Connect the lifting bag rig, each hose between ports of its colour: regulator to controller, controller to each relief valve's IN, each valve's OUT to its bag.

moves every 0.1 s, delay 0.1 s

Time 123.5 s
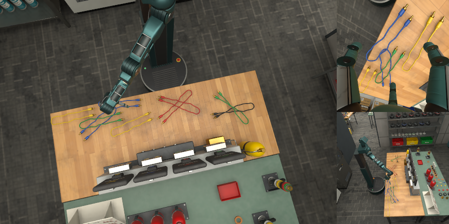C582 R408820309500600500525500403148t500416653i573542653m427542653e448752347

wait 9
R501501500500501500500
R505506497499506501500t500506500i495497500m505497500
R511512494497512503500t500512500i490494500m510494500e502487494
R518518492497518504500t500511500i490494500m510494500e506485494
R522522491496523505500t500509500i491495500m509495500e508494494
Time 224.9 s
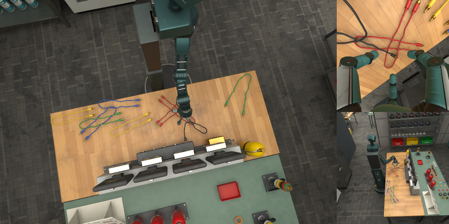C582 R522828297485598513447480582076t500454652i541523652m460523652e520810355

B477500500
B465500500
B462500500
B470500500
B486500500
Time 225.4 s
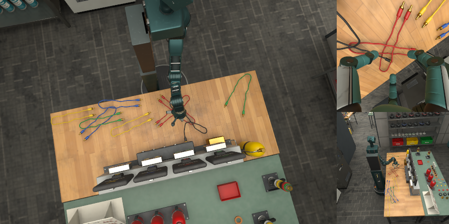C582 R509828294484598513447480582076t500454652i541523652m460523652e508810353

hold
hold
hold
hold
hold
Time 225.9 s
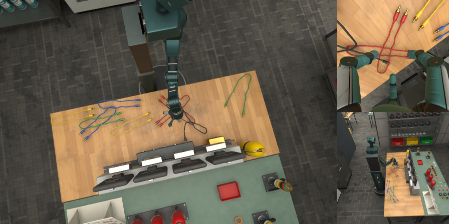C582 R508828294484598513447480582076t500454652i541523652m460523652e505810352

hold
hold
hold
R502502501499494503500t500506495i495497496m505497495
R500505502498487505500t500510490i490495489m509495488
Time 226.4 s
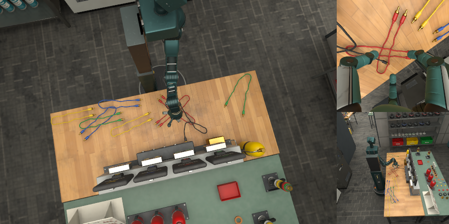C582 R506828294484598513447480582076t500454652i541523652m460523652e504810352

R501507502498481507500t500512486i489494485m511493485
R504508502497476509500t500511488i490494488m510494489
R506508502497474510500t500509493i491495494m508495495
R506508501497473510500i497498498m503498498
R505508500496473510500i496498500m503498500
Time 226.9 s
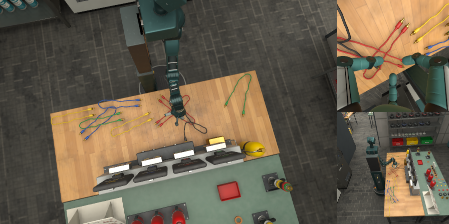C582 R507832294468595500424474559043t500470637i526515637m474515637e507812357

R504508500496474510500t500502500i498499500m502499500
R504507500497474510500t500494505i496498499m504498499
R504508500497474510500t500500501i499500500m501500500
R504508500497474510500t500502499
R504508500497474510500
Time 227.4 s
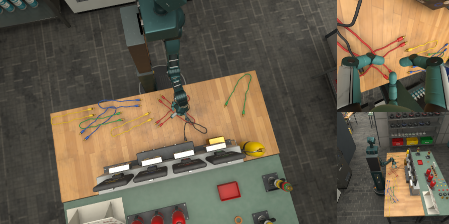C582 R509836294457586474410460518037t500470639i522512636m478512636e509816366

R503509501497474510500
R502509501498474510500
R502508501498474510500
R502508501498474511500
R502508502498473511500
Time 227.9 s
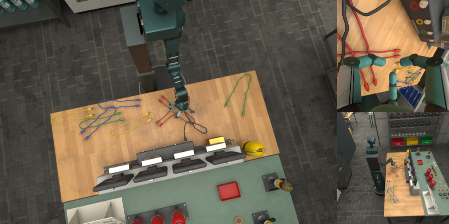C582 R511840293460576449420444478035t500474637i522513636m478513637e508818375

R502508502498473510500
R502507502499474510500
R502507503499474511500
R503506503499474511500
R504506502499474510500
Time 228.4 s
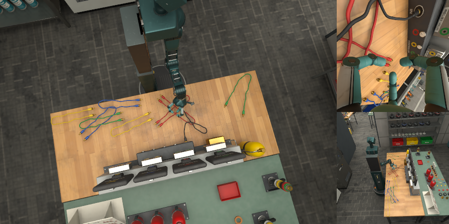C582 R513844294477568430453429447035t500474637i522513636m478513637e506820384

R504505503500473510500
R504504503500473511500
R505504503500474511500
R505504502500474510500
R505503502501474510500
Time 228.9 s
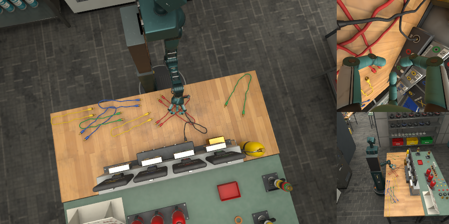C582 R516847295501565424498424435035t500474637i522513636m478513637e504820388

R506503503501474510500
R506503503501473510500
R506502503502473511500
R506502502502474511500
R506502502502474510500
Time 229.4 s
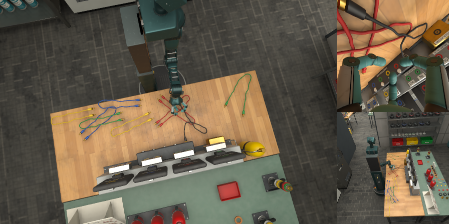C582 R519849297525569432544429445035t500474637i522513636m478513637e504820388

R505503503503474510500
R504503503504474511500
R504503503504474511500
R504503503505474510500
R504504503506474510500
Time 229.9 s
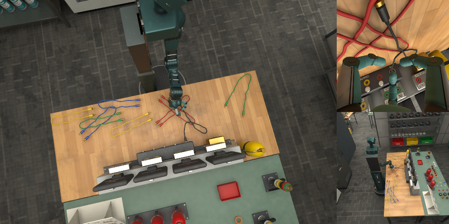C582 R522850299539579452578444472035t500474637i522513636m478513637e505820382

R504504504506474511500
R503504504507475511500
R503504504508475511500
R503505505509475510500
R503506506509476510500
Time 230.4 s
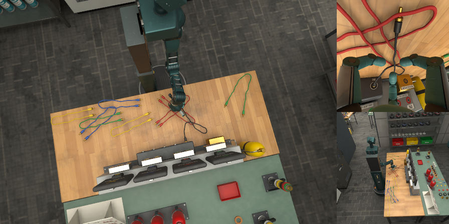C582 R524853302538591483592463508035t500474637i522513636m478513637e507818374

R503506506510476510500
R503506507511476511500
R503505507511476511500
R504505507512477510500
R503505508512477510500
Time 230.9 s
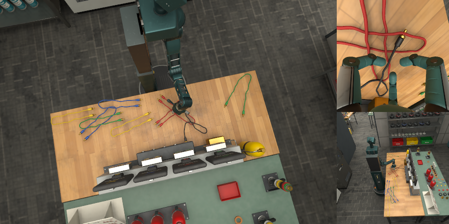C582 R525856306519597516586476544035t500474637i522513636m478513637e512815366

R503504508512479510500
R502502505507487506500
hold
hold
R499500500500500500500
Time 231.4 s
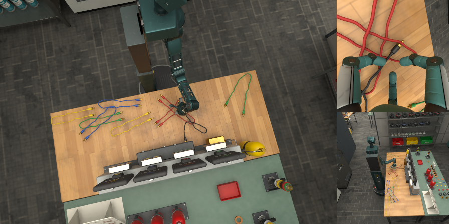C582 R526858310499594534573478564035t500474637i522513636m478513637e516813362

hold
R500500501501499501500
R502501504506491505500
R503502506510483508500
R502501506510483508500
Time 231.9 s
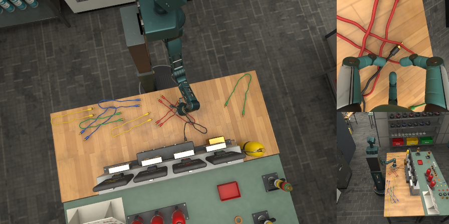C582 R526858311494593537570477567035t500474637i522513636m478513637e517813361

R501500504508487506500
R500499502504493503500
R500500501501498501500
R500500501
hold
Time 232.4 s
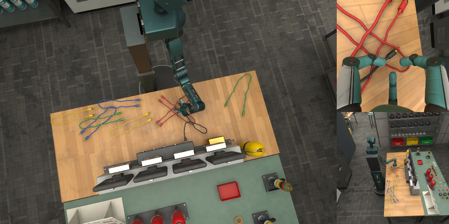C582 R526858313477587545558475577035t500474637i522513636m478513637e520812359

R499502501501500500500
R496511507503499502500
R492521513505497503500
R491523515506497503500
R492520514506497502500
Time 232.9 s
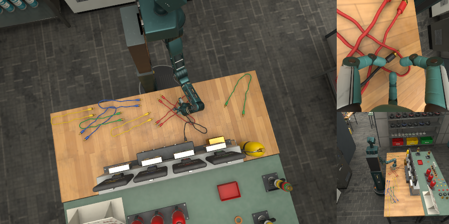C582 R524863316474584548557473577035t500474637i522513636m478513637e519812361

R495514509504498502500
R497509506502499501500
hold
R497506505
hold
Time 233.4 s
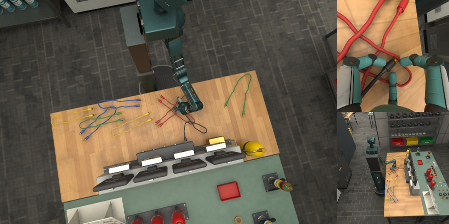C582 R522868319471581551555470578034t500475636i522513636m478513636e519813362

hold
R497505507t500499501
R497505509
R497506510
R497505510m500500501
